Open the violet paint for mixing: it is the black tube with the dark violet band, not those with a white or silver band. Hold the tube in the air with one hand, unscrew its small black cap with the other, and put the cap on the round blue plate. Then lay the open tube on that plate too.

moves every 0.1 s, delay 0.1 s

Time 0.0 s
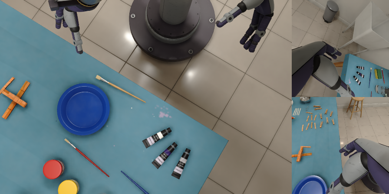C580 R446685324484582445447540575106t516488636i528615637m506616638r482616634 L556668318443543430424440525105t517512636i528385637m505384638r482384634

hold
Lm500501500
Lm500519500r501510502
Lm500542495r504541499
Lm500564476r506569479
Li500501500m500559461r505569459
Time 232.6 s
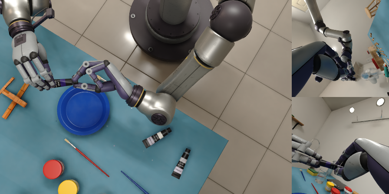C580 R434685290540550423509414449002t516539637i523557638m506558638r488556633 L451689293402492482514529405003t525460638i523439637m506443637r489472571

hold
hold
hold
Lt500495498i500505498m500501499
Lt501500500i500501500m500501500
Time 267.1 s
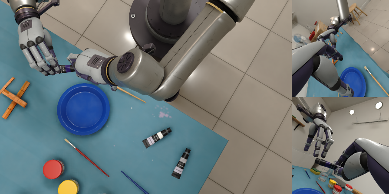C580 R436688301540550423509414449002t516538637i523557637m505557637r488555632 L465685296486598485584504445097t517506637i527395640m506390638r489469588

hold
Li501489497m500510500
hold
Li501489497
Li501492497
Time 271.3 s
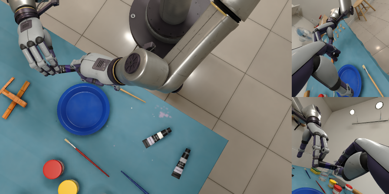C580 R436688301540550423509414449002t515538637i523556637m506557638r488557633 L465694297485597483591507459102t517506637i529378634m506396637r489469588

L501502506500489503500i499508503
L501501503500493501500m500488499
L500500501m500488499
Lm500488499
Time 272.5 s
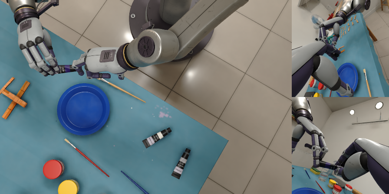C580 R435688301540550423509414449002t515538637i523556637m506557638r488557633 L467695302483597482598516489103t516505637i529379635m506392638r489469588

L501501503500492501500
Lm500490498
L498499499500499500500m500492498
Lm500494499
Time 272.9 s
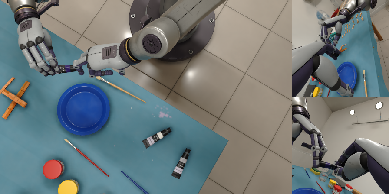C580 R436688301540550423509414449002t516538637i523556637m505557638r488557632 L467695303483597482599516496104t516505637i529379635m505390638r489469588

Lm500496499
L498499499501499500500m500497500
L497500499505498501500m500498500
L496500499509498502500m500499500
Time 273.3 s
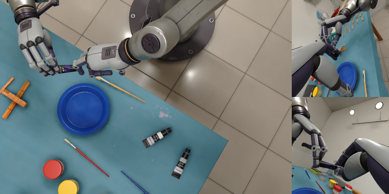C580 R436688301540550423509414449002t516538637i523556637m505557638r488557633 L467695303483597484599517497103t516505637i529380635m505392638r489469588

L496500499512497502500
L496501500513497502500m500496500
L496500500513497502500m500494500
L497500499512497502500m500491500
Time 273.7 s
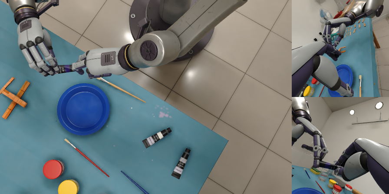C580 R435688301540550423509414449002t515538637i523556637m505557638r488557633 L466695304480598501598520503100t517506637i529384637m506394638r489469588

L497500499508497501500m500489499
L498499498m500488499
hold
hold
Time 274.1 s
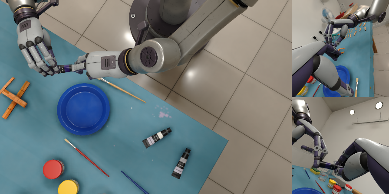C580 R435688301540550423509414449002t515538637i523557637m505558638r488558633 L465695305480598507598520506101t517506637i529384636m505392638r489469588

Rt507527490 L498499498i499512503m500494499
Lm500497499
Lm500499499
Li499512503m500498500
Li499512503
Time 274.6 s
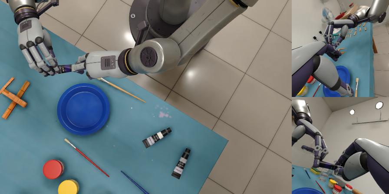C580 R436688301540550423509414449002t516538637i523556637m506558638r488558633 L465695305479598507598520506097t517506637i528387637m506397637r489469588

Lm500494501
Li499510502m500492500
Li499507502m500489500
Li499505501m500488499
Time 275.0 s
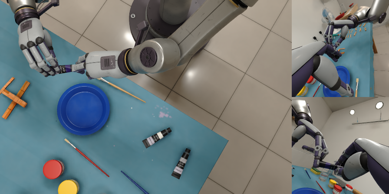C580 R436688301540550423510414449002t516538637i523556637m506558638r488558633 L465695305479598508598520505096t517506637i528389638m505398638r489469588

Li500504501m500488499
Li500501500m500488499
hold
L499499498502499500500m500489499
L499499498508498501500i500505501m500490500
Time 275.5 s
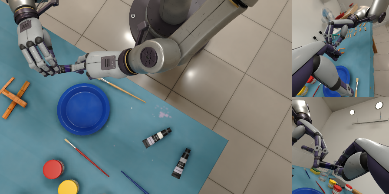C580 R435688301540550423509414449002t516538637i523557637m505558638r488558633 L465695305479598508598520506099t517506637i528385637m505395637r489469588

L500500498514497502500i499507502m500492500
L500500498511498502500i499509502m500493500
Li499512503m500494501
Lm500495501
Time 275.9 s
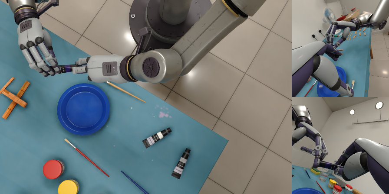C580 R436688301540550423509414449002t516539637i523557638m505558638r488558633 L465695305477595521597521509098t517506637i528387637m505396638r489469588

Li499512503
L499500498502498500500i499512503m500493500
L499500498508498501500m500491499
L500500498514497502500i499510502m500490499
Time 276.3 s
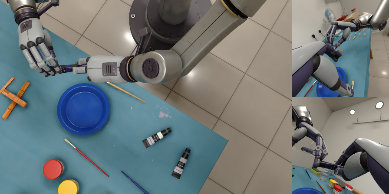C580 R436688301540550423510414449002t516539637i523557638m505558638r488558633 L465695305477594525597521510096t517506637i528389638m505398638r489469588

L500500498511497501500i499507502
L500500498505498500500i499505501m500489499
Li500504501m500489499
Li500501500m500489499
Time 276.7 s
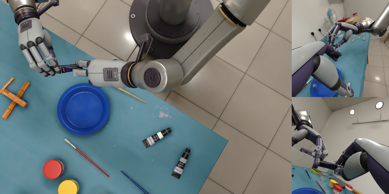C580 R436688301540550423509414449002t516539637i523558638m506558638r488558633 L465695306476591534597521513098t517506637i528387638m506395637r489469588

L499499498502498500500i500503501m500491500
L499499497508498501500m500493501
L499500497514498502500i499505501m500496501
Rt507526490m500495497r501493496 L499500498511498501500i500504501m500498501
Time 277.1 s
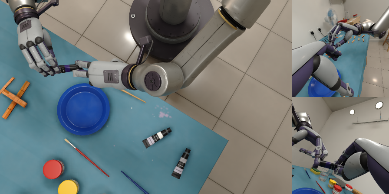C580 R436688301540550423509414449002t516539637i523558638m506558638r488558633 L465695306475587542597521515099t517506637i528386637m505394638r489469588

Lm500499501
Li499506501m500500501
Li499507501
L500500498502498500500i499507502
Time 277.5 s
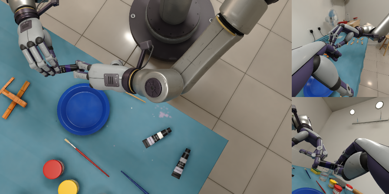C580 R436688301541550424509414449002t517539637i523558638m505558638r488558633 L465695306474585545597521516096t517506637i528389638m505397638r489469588

L500501498509497501500i499508502m500496501
L500501498515497501500i499508502m500494501
L500501497511498500500i499508501m500492500
L500500498i499507501m500490500
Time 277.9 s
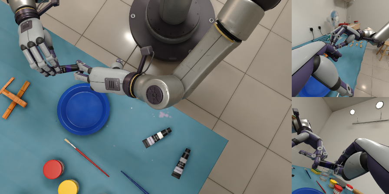C580 R436688301541550424509414449002t517539637i523558638m506558638r488557633 L465695307473578556596519520095t517506637i528391638m506397638r489469588

Li499506501m500489500
Li499506501m500490499
L500500498502499500500
L500500498509499501500m500492500
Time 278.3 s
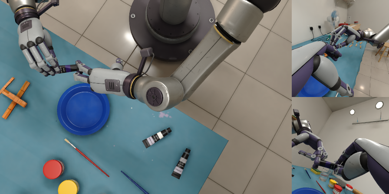C580 R436688301540550423509414449002t517539637i523558638m506558638r488557632 L465695307473578557596519520097t517506637i528390638m505395637r489469588

L499500498515498501500m500495501
L499500499511498500500i499505502m500498502
Rt505525490r501495498 L500500499505499500500m500501502
Lm500503502
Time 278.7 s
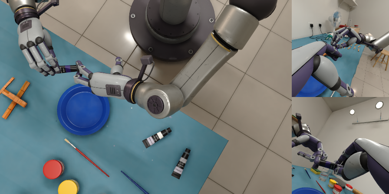C580 R436688301540550423509414449002t517539637i523559638m505558638r488557632 L465694307471569567596517524096t517506637i528392639m506394637r489469588

Li500502501m500504503
L500500500501500500500i500497499m500505503
L500501500508500501500i501495498m500505502
L500501499514500502500m500506501
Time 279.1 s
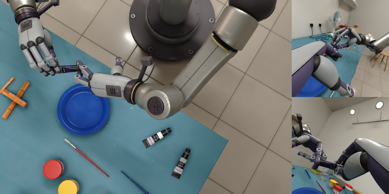C580 R436688301540550423509414449002t517540637i523559638m506558638r488557632 L465694307471566570596516524096t517506637i528392639m505395639r489469588

L500501499511500502500m500506500
hold
hold
hold
hold
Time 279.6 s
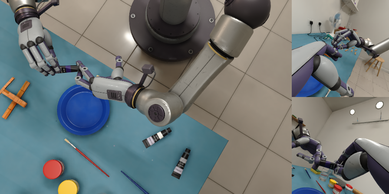C580 R436688301540550423509415449002t518540637i523559638m506558638r488556632 L465694307470558576595515526096t517506637i528392639m506394639r489469588

hold
L499500500
hold
Li501495498
hold
Rt504524490i498480491
L499500500502500501500i501494498m500507500
L499500500508500501500
L500500500514500501500
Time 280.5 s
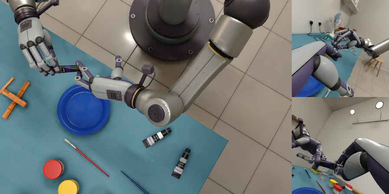C580 R436688301540550423509415449002t517540636i523559638m505558638r488556632 L465694307470555578595514526096t517506637i528392639m506394638r489469588

L500500500511500501500
L500500499505500501500m500508501
Rt503524491
Li501493498
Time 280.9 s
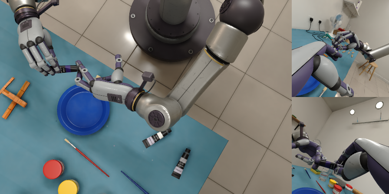C580 R436688301540550423509415449002t517540636i523559638m506558638r488556632 L465694307470547583595512528096t517506637i528392639m506394638r489469588

L500500500502500501500
L500501500508500502500
L500501499513500503500
L500501499510501502500i501492498
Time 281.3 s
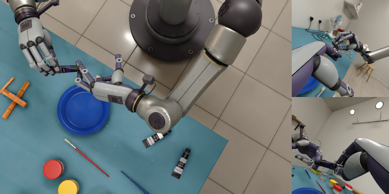C580 R436688301540550423509415449002t517540637i523559638m505558638r488556632 L465694307470538587595511529096t517506637i528392639m506393638r489469588

Lm500509501
L499499500501500501500m500509500
hold
L500500500502500501500i501491497
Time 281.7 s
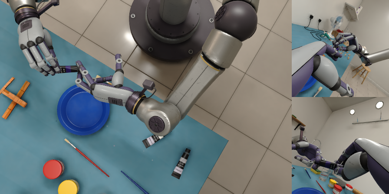C580 R436688301540550423509415449002t517540637i523559638m505558638r488556632 L465693307470535589595510528096t517506637i528393640m505394638r489469588

L500500500509500501500m500509501
L500501500514500502500
L500501500511500501500
Li501490497m500510501
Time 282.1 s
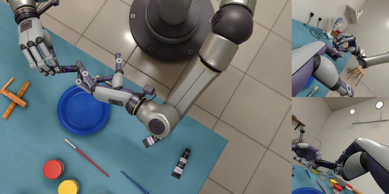C580 R436688301540550424509415449003t517540637i523560639m506558638r488556632 L465693307470522593595507529096t517506637i528393640m505394637r489469588

L500499500501499501500
Rt502523491
Li502489497
L499500499502500501500m500511500
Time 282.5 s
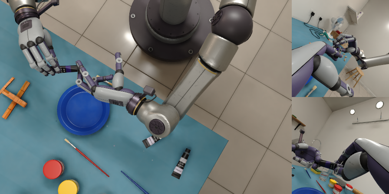C580 R436688301540550424509415449003t517540636i523560639m505558638r488556632 L465693308470522593595507530096t517506637i528393640m506394637r489469588

L499501501508500502500
L499502502514501503500i502488496
L499502502511501502500
L499501501505500501500i501490497
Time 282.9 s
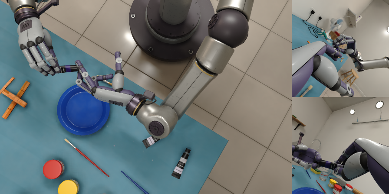C580 R436688301540550424509415449002t517540636i523560639m506558638r488557633 L465693308470509595595505529096t517506637i528392639m505394637r489469588

hold
hold
L500500500507500500500
L500500500513501500500
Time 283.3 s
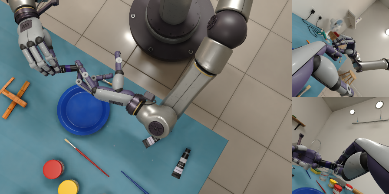C580 R436688301540550423509415449002t517540636i523559638m505558638r488557633 L465692308470504595595504530096t517506637i528391639m505394637r489469588

L499501500510500500500
hold
Li502490496m500511500
hold
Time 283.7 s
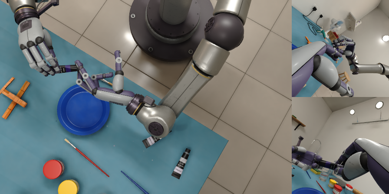C580 R436688301540550423509414449002t517540636i523559638m505558638r488557633 L465692308471495595596502529096t517506637i528392639m505394637r489469588

L500500500501500500500
L500501499508500501500
L500501499514501502500
L500501499510500502500
L500500499504500501500
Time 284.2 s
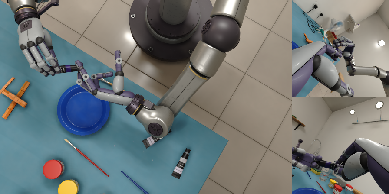C580 R436688301540550423509414449002t517540636i523559638m505558638r488557633 L465692308472483594596500528096t517506637i528392639m506394637r489469588

Li502489497
hold
L499500500i502491497
R500496500 L499497499501499499500
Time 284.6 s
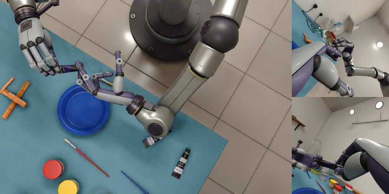C580 R436688301540550423509414449002t517539637i523558638m505558638r488557633 L465692308473482594596500528097t517506637i528391639m506394637r489469588

R500491500 L499493499503499500500
R500487500 L498489499504500500500m500510501
R500484499 L498486499506500500500
R500482499 L499483499508500501500
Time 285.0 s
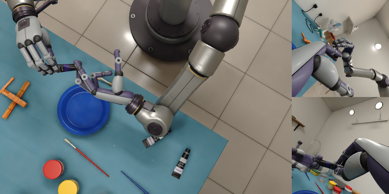C580 R436684301540550423509414449002t517539637i523558638m506558638r488556632 L464688308473477594596499528096t517506637i528391639m505394637r489469588

R500481499 L499482499510500501500
R499482499 L498484499511500501500
R499482499t502523492i498480491 L498485499512500502500
R500484499 L498487499513500502500
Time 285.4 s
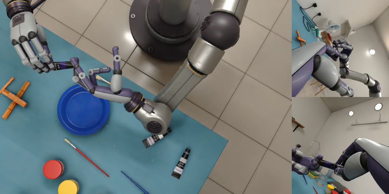C580 R435676300541550423509414449002t517539637i523558638m505558637r488556632 L464679307475461589596498527097t517506637i528391639m505394638r489469588

R500487500 L499489499513500502500m500509501
R500491500 L499493499512500501500i502491497
R500494500 L499495499511500501500i502491497
L499498500507500501500i501492497
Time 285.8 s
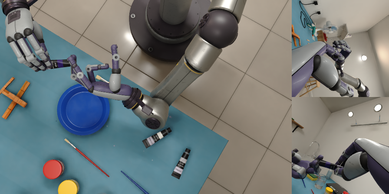C580 R435672300541550424509415449002t516538637i523556638m505556637r488555632 L464675306476446581597496525096t517506637i528390639m506397638r489469588

R500497500t503526490i499483491 L499500501503500500500i502494498m500505500
Li502494498m500502500
Li502494498
L499500500501501498500i501495498
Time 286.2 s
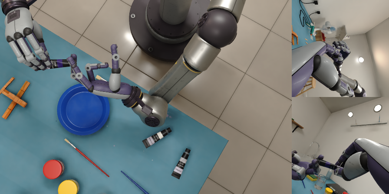C580 R435672300540550423509414449002t516537637i523556637m506556637r488554631 L464674306477444579597496525096t517506637i528390638m506397638r489469588

L500499498502503495500
L500497497503506491500i501495499m500502501
L500496496503507489500i501494499
L499496496503507489500i501495499
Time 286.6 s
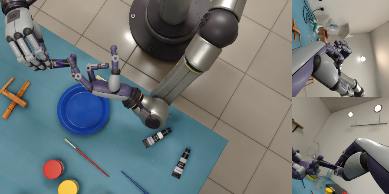C580 R435672300540550423509414449002t516537637i523555637m505556637r488554631 L464673306477443579597488519095t517506637i528392639m506395638r489469588

L500498498502505493500i502495498m500505500
L500500499i502494498
Li502492498
Li502490498m500506501
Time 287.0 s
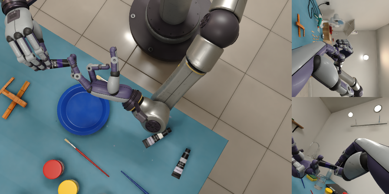C580 R435672300540550423509414449002t516537637i523555637m505556637r488555632 L464672305477443579597480513095t517506637i528394639m506394638r489469588

Li501495498m500503501
Li500500499m500504501
Lm500506501
Lm500508500
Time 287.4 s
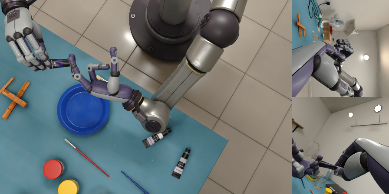C580 R435671300540550423509414449002t515537637i523555637m505556637r488556632 L464673305477443579597479513096t517506637i527396639m506391639r489469588

hold
hold
Rt504527489i499485493m500498499r501497499
L500500500m500507500
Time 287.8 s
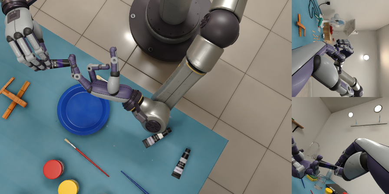C580 R435671300540550423509414449002t515537637i523555637m506556637r488556632 L464672305477443579597479513095t517506637i527396639m505392639r489469588

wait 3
Rt504527490m500497499r501495498
hold
hold
Lm500508500
